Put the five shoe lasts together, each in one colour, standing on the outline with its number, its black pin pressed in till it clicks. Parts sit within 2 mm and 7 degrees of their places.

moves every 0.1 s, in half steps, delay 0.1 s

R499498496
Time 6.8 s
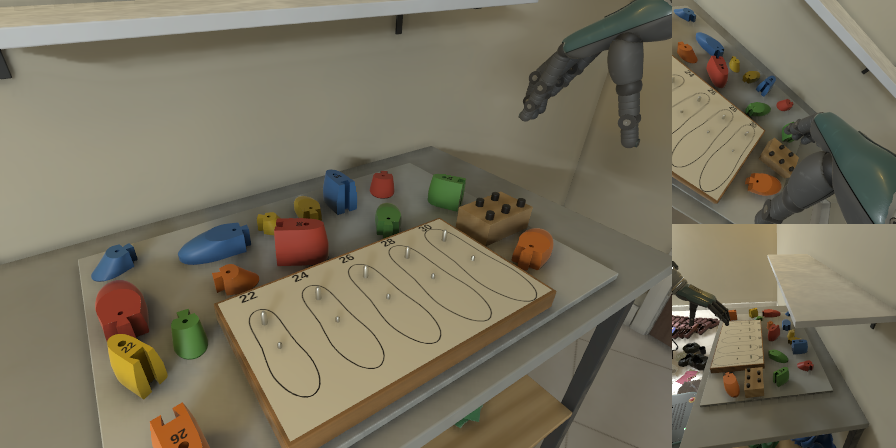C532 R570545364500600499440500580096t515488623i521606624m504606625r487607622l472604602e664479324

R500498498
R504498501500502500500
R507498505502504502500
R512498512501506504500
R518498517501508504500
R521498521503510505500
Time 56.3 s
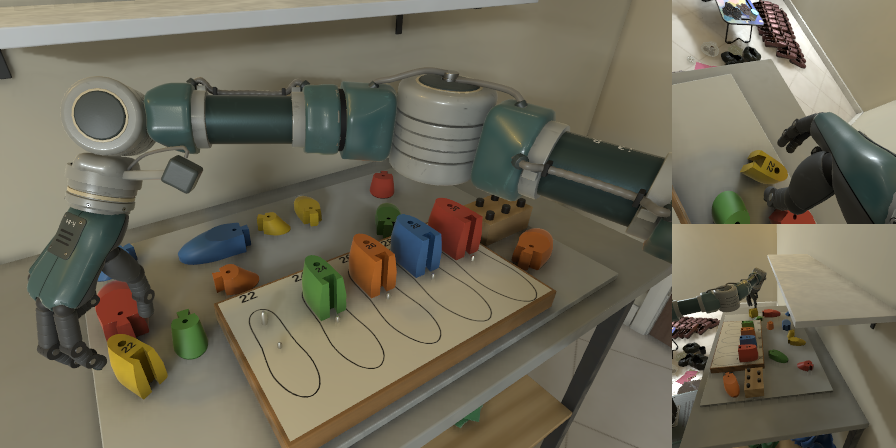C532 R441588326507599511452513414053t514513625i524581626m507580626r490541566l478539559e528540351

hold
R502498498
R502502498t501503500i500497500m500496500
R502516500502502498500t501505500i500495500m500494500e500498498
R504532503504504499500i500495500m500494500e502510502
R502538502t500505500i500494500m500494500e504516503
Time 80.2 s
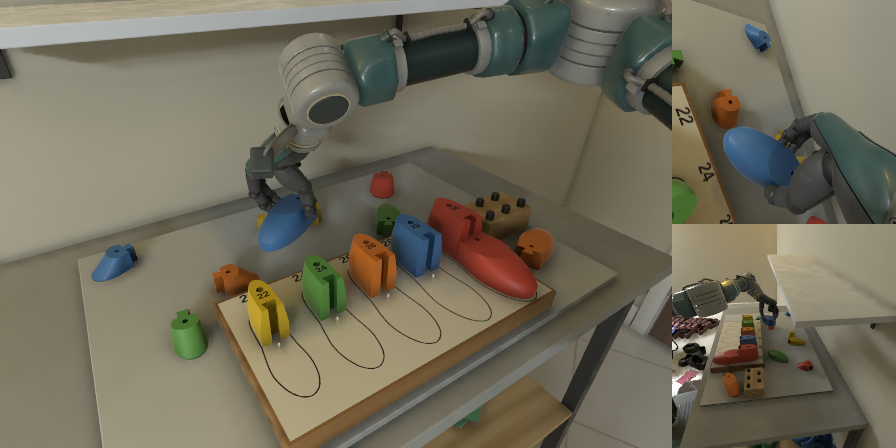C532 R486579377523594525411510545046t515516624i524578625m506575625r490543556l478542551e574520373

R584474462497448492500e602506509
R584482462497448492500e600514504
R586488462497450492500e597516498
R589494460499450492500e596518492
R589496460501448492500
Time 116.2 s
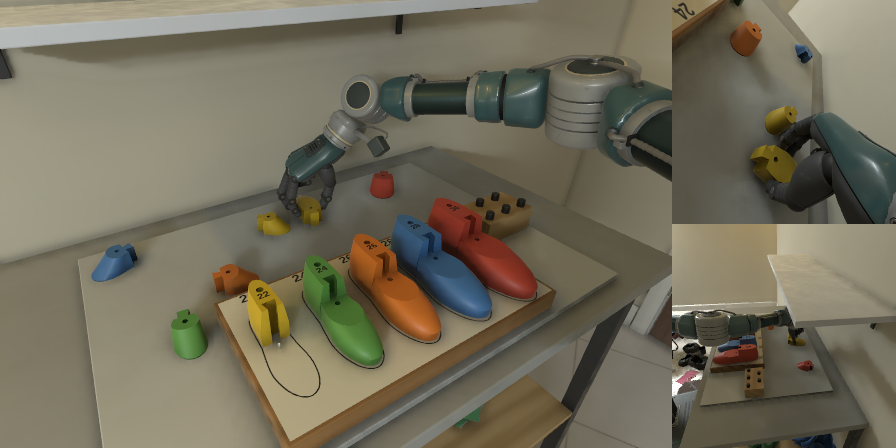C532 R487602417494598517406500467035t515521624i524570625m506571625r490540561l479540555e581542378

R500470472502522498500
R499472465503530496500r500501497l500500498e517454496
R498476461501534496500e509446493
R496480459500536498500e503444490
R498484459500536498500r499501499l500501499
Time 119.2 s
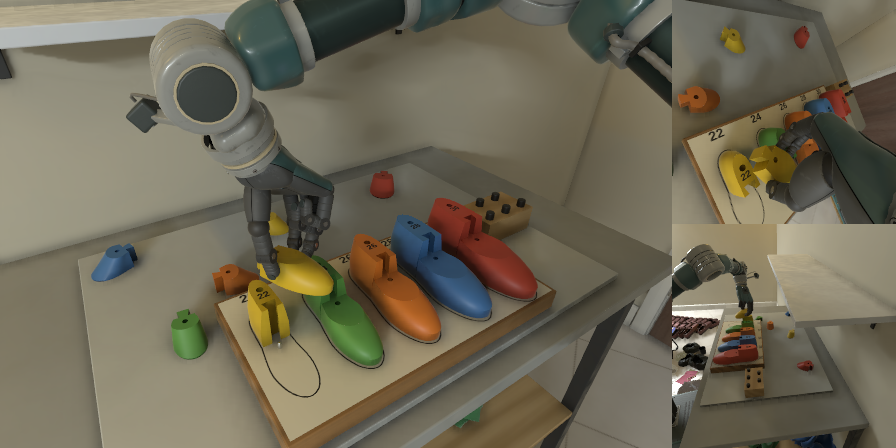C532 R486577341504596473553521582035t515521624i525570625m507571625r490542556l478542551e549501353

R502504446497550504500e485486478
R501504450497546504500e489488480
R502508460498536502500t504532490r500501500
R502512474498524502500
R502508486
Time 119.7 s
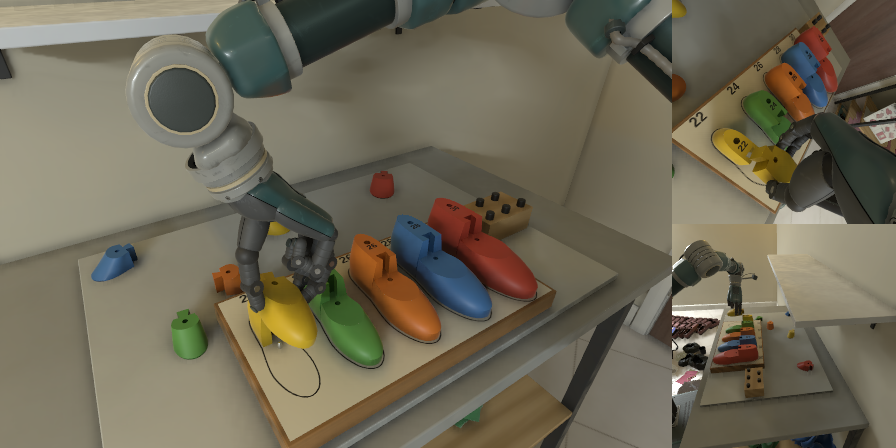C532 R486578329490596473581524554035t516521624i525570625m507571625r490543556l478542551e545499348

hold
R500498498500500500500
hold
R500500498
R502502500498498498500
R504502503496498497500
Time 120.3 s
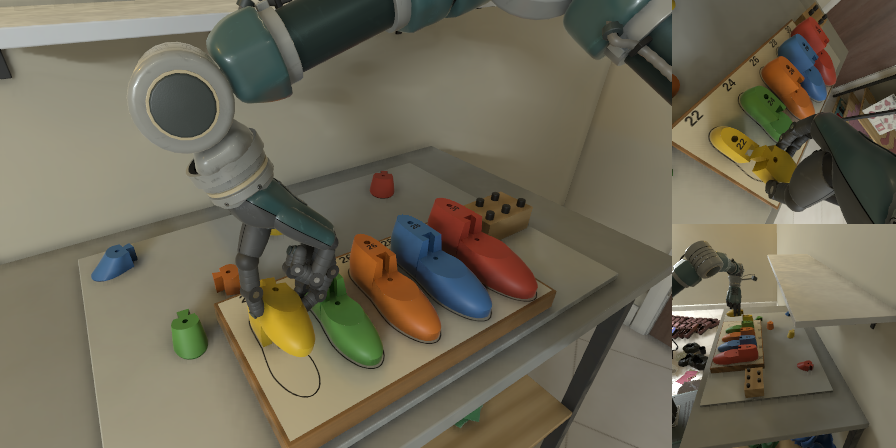C532 R486579328489595472582524551035t516520624i525570625m507571625r490543556l478542551e545500348

R502506502
R500512500
R500510498
R500506498
R502502500502498498500
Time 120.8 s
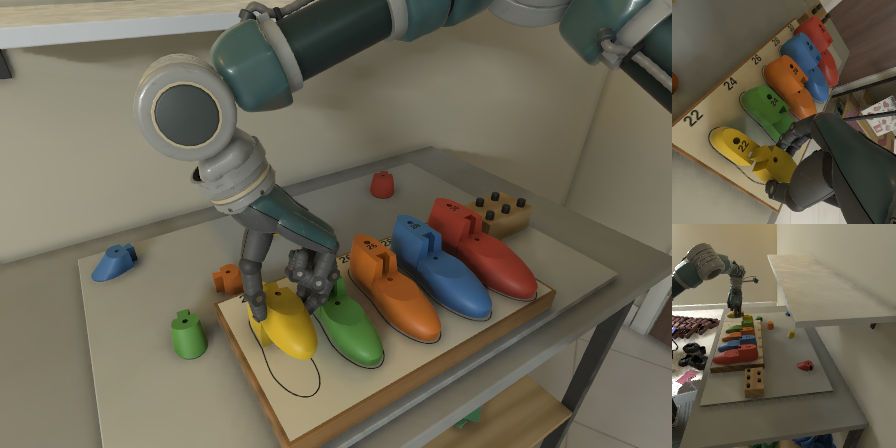C532 R487581329490595471582524552035t516520624i525570625m507571625r490543556l478542551e545501349

R502500500505498497500
R500500498507498491500
R498500498510496487500
R496502497508496487500
R496502497505498491500
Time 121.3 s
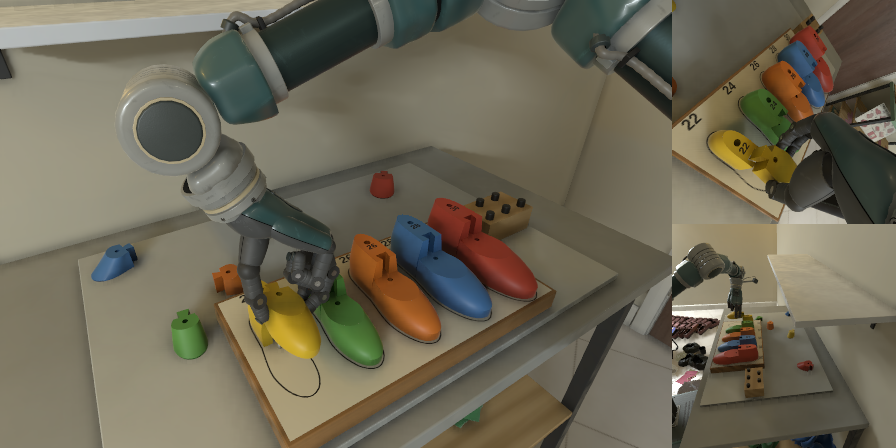C532 R487582329498597476582516555035t516520624i525570625m507571625r490543556l478542551e542502347

R497502495505500493500
R497502495507502491500
R497504493507504491500
R497504493505504493500e481516493
hold
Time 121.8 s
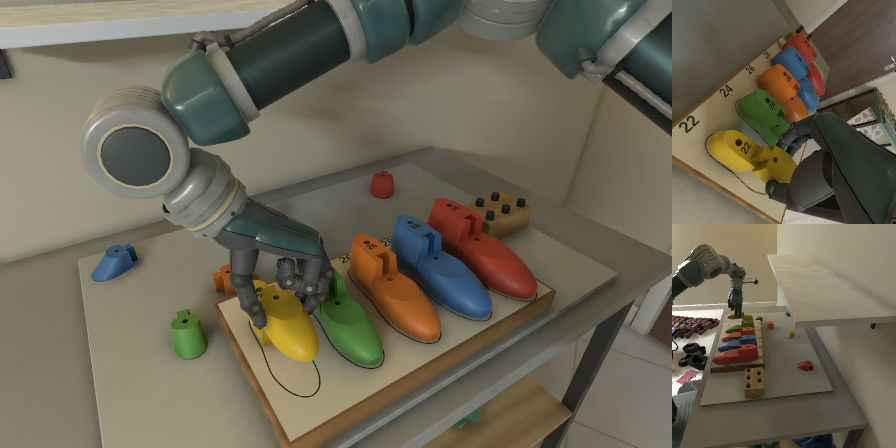C532 R486583329505598481584506554035t516520624i525570625m507571625r490543556l478542551e536503343

R500500498500500498500
hold
hold
R499516496505502497500e487524504
R497532495507504493500e477546509
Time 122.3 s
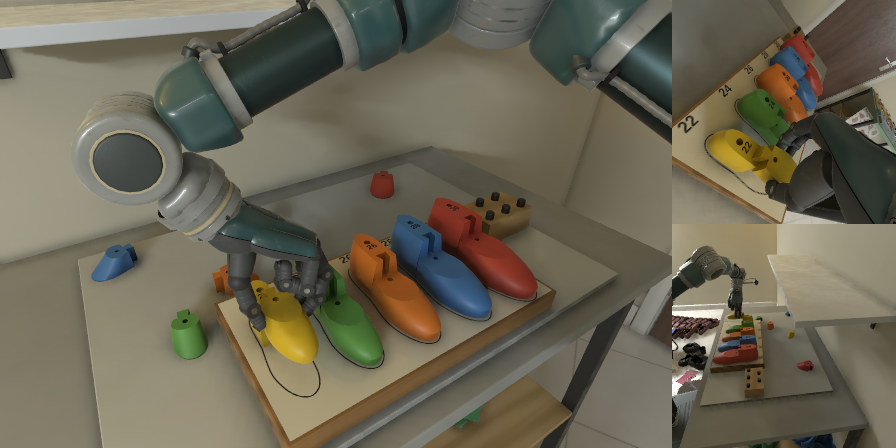C532 R486583329507598482584504554035t516520624i525570625m507571625r490543556l478542551e535505343

R497540495e478552515
R500538498e487546518
R502530498500500500500e493540517
R502520498e494532513
R500512498e495526509
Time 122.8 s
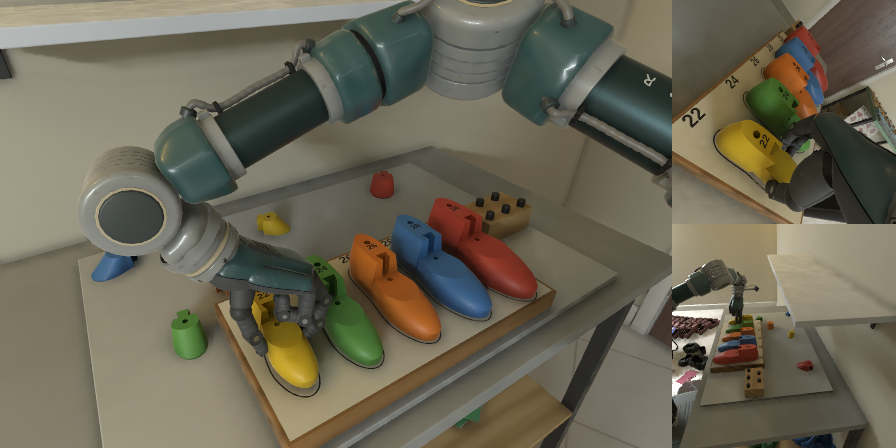C532 R486593328510598484585500553035t516520624i525570625m507571625r490543556l478542551e531516347

R500510498e497522508
R500508498e497522508
R500506498e499518508
Re499514506
hold
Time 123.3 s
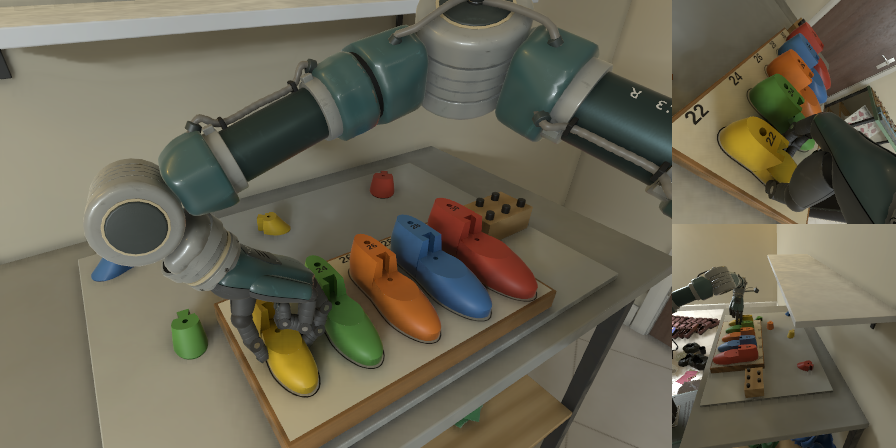C532 R486595328510598484585500553035t516520624i525569625m507571625r490543556l478542551e531521349

hold
Rt502525494i498487497m499488497
R500500498t501509499i499496499m500496499
Rt500499500i500501500m500501500
Rt500499500i500501500m500501500
R500498498t500499500i500502500m500502500
R502492498t500498500i500502500m500502500
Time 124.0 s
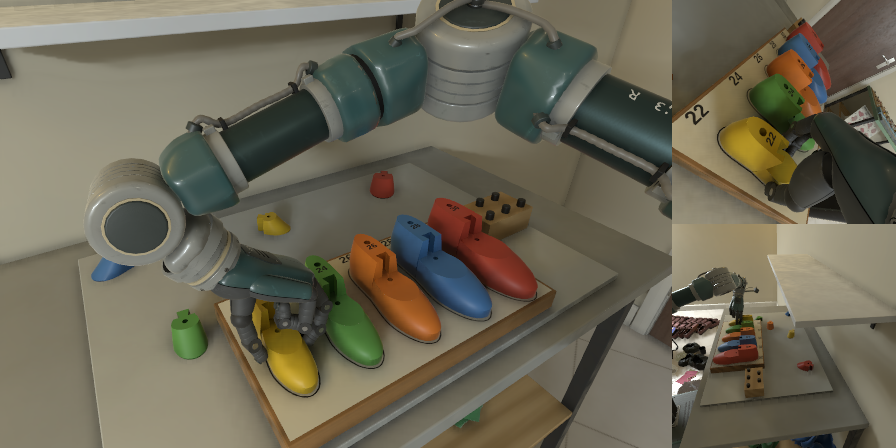C532 R486595328510598484585500553039t516518625i524571625m507573625r490543556l478542551e531522349

R507472497500496500500t500495500i500506500m500505500r500499501l500499501e506464489
R514452500502488502500t500491499i500511500m500510500r500500503e516440486
R527438506501476504500t499489500i500514500m500514500r500498506l501498505e534422491
R538436518501464506500m500509500r500499503l501499504e551412493
R539448538501456506500i499505500r500497504e563420499
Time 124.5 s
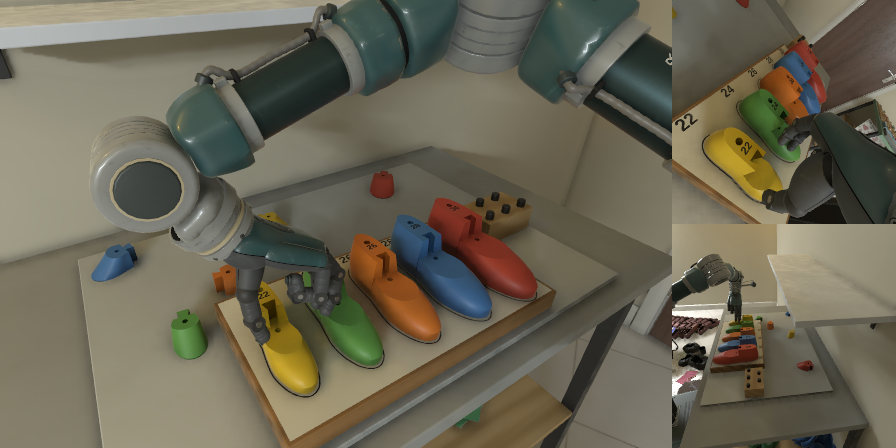C532 R490584330510599486578501563063t515507625i524585626m507586625r490542561l478540554e535511348

R536464556501450506500t500499500r500498504l501499503e568450518
R527482577501450504500e570478536
R521494592504450503500t500501500l500499502
R516502599504450503500r500501501l500500502
R516506601504448503500r500501501
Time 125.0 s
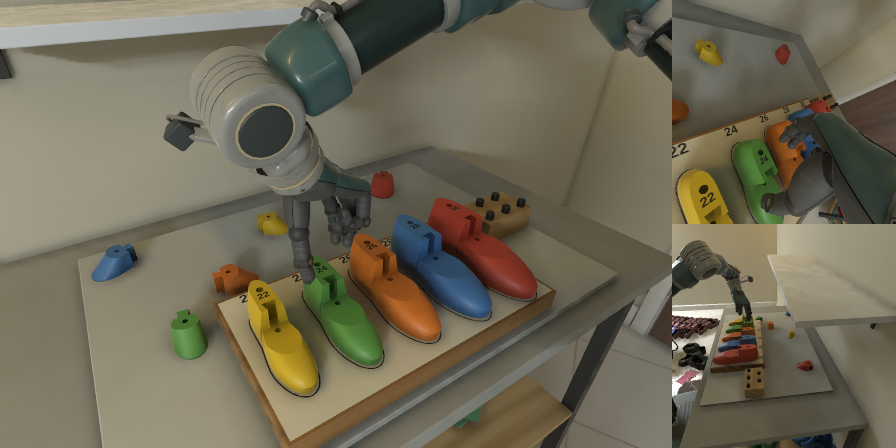C532 R498578350510599492541504591067t515505625i523588626m507587625r490539565l479538558e554498353

R516508601504448503500
R518510598501450504500
R521510594501450504500
R523510592501450504500
R523512590501450504500
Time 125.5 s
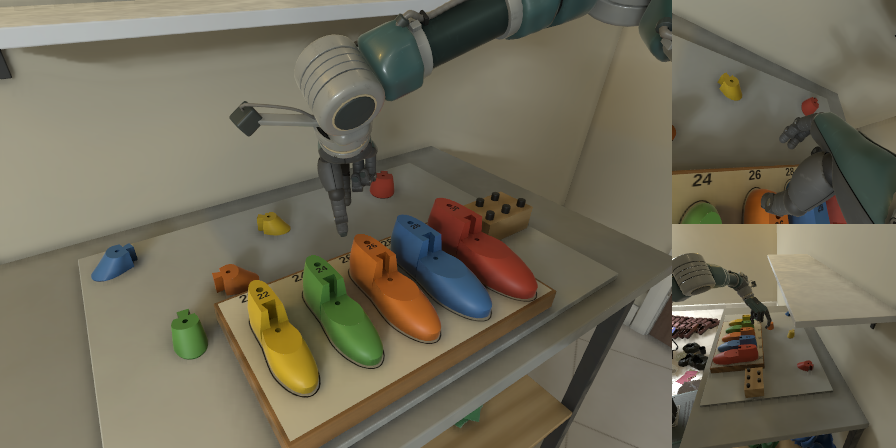C532 R503580377510600497494503600067t515506625i523588626m507587625r490540566l479539559e576503365

R525514591501450504500e594554534
R529516591501450504500e593566530
R530518589499450504500e586560520
R528516583499452504500e569548510
R525514576499456504500e554540506
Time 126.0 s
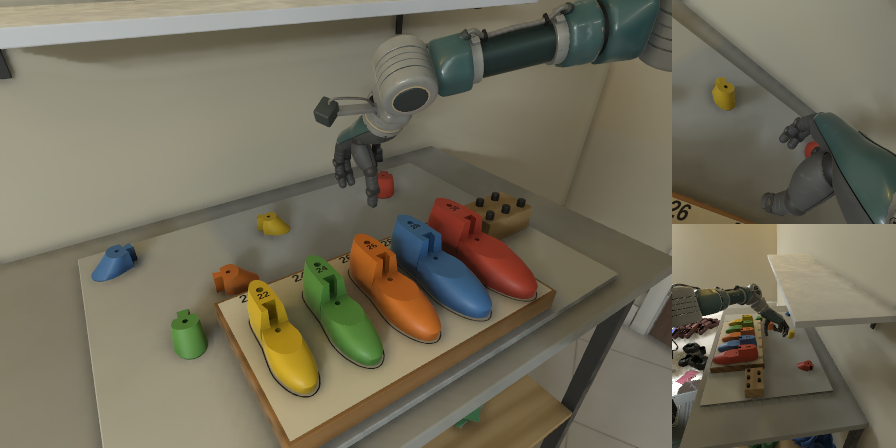C532 R510585401507600500449503586067t515506625i523588626m507587625r490540566l479539559e600517373

R524516570499460504500e542536504
R523514566501462504500
R522512560502464502500
R521510553500468502500
R517510549498470502500
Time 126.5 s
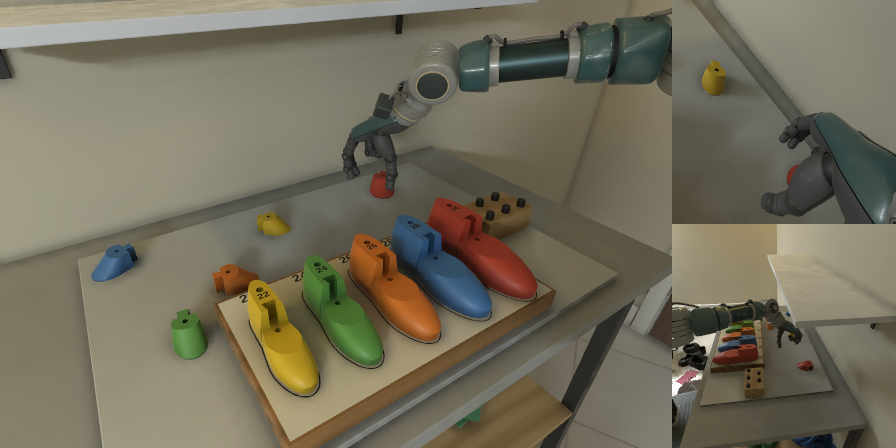C532 R516589420503600502422502563067t515506625i523588626m507587625r490540566l479539559e610526374

R519510549500470502500
R517508547500470502500
R518508545500472502500
R516508545500472502500
R516510545500472500500
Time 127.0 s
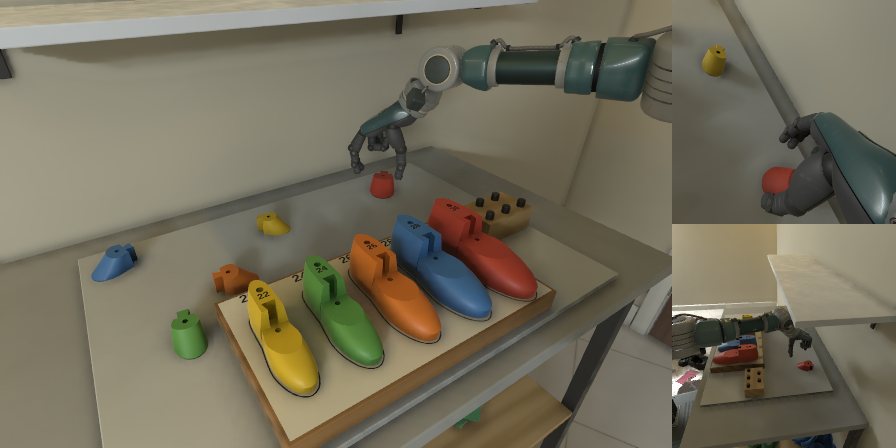C532 R521591434501600500408501540067t515506625i523588626m507587625r490540566l479539559e609534375

R516512543500472500500
R513514538500474502500
R510514528500482502500
R508514515500488500500
R505508505
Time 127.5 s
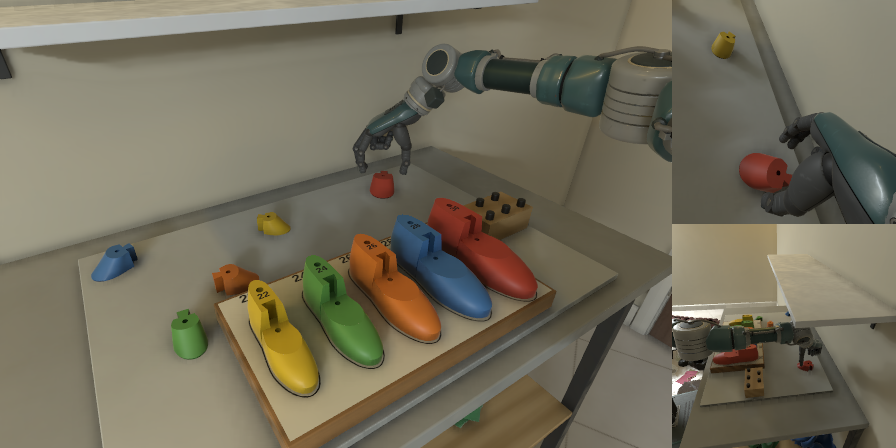C532 R524595444500600499402500520067t515506625i523588626m507587625r490540566l479539559e599541378

hold
R499496496502500500500
hold
R500498498
hold
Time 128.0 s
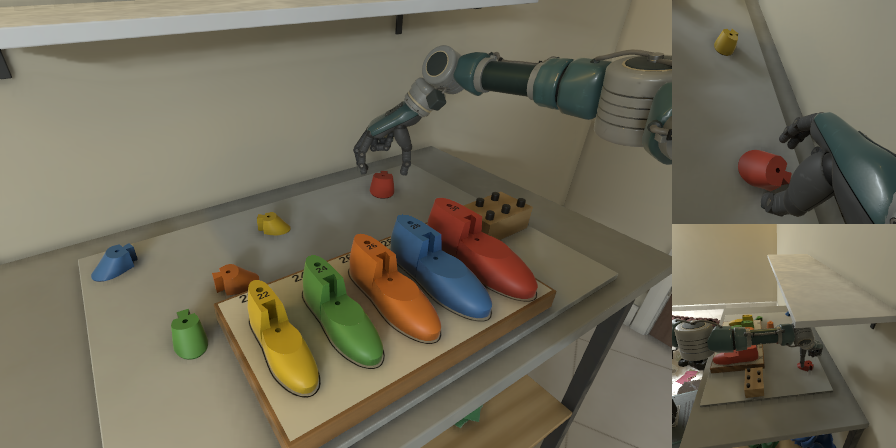C532 R525596445500600500402500518067t515506625i523588626m507587625r490540566l479539559e598542378

hold
R499510496t500501500i500498500m500497500
R501524496t500504500i500496500m500495500e492506501
R500528498i500496500m500495500
R500522498t500504500i500496500m500495500
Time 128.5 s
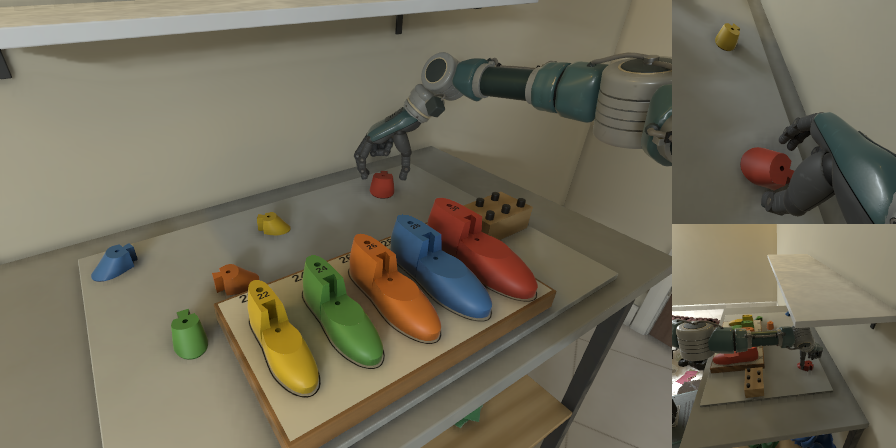C532 R525600445500600500402500518062t515508625i523585626m507584625r490540566l479539559e598543378

R501516496t500503500i500496500m500495500
R501508496t500503500i500495500m500495500
R501502496t500503500i500495500m500495500
Rt500504500i500495500m500495500
Rt500504500i500495500m500495500
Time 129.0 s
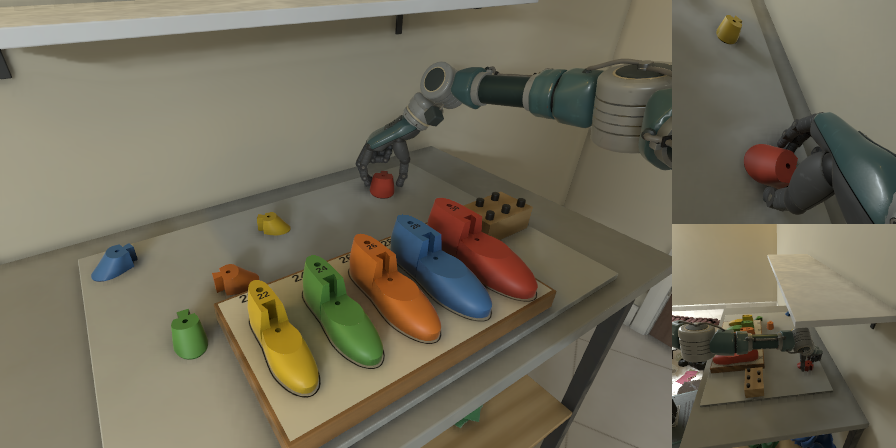C532 R525603445500600500402500518050t515513625i523578626m507576625r490540566l479539559e597544378

Rt500504500i500495500m500495500
Rt500500499i500494500m500498500
Rt500504499i500498499m500498499
Rt501514498i500495499m500495498r500500498l500501499
Rt502523496i499492498m499491497r500500497l501500497
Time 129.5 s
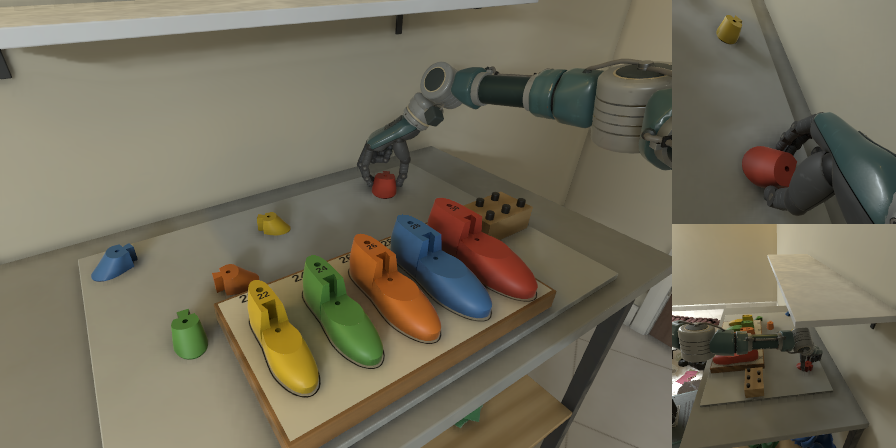C532 R525603445500600500402500518044t515514624i524573625m507572625r490540566l479539559e597544378

R501494494t502524496i499490498m499489497l501500497
R504480484500498500500t501524495i499488497m499488496r500500497l501500497
R510464471500494498500r500500497
R520454444501488496500r500500497l500500498
R530448417501482496500r500500497l500500498
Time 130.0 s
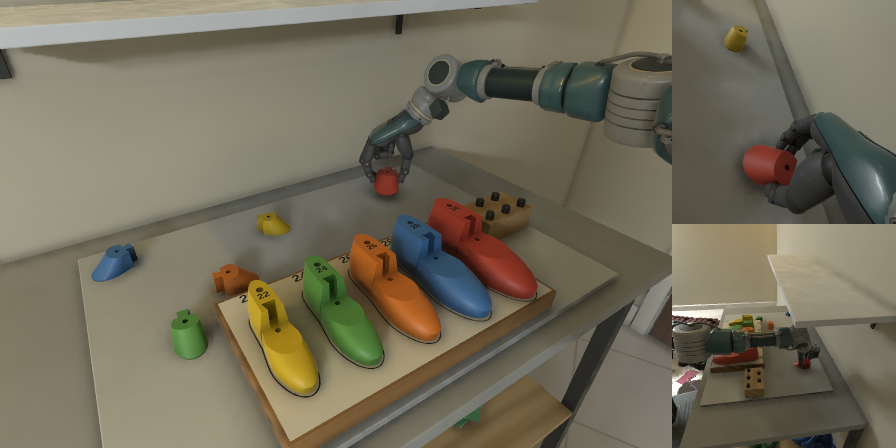C532 R526598441501600500401501515040t515517624i524573625m506572625r490540561l479539555e601542378

R537444400501478494500e582476479
R540442393499476494500r500501497l500501498e576478477
R538440390497474492500e566482475
R536438392497472490500e554486477
R536442390500468488500r499501499l500501499e546490478
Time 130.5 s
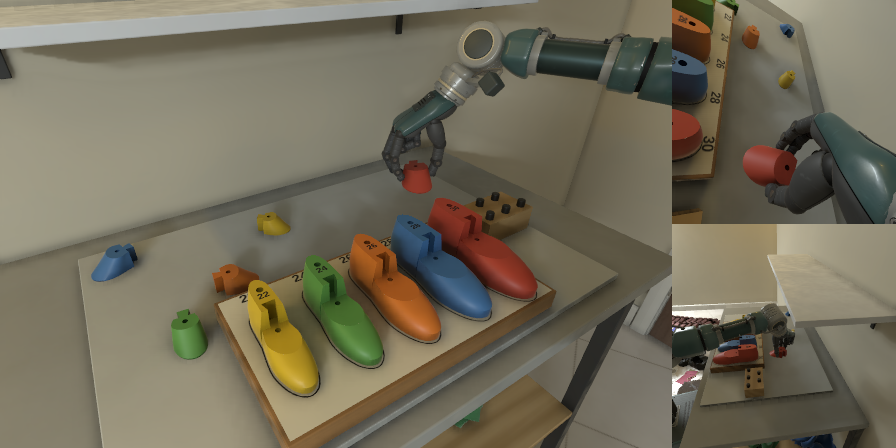C532 R536583414507600501400507494040t515517624i524573625m506572625r491541557l479540552e622536372

R537450386500466488500e541496480
R537470382500464486500e537500481
R537486380500462486500r500502499l500501499e533504483
R537498382502462486500e529508484
R534504394502466486500e526506486
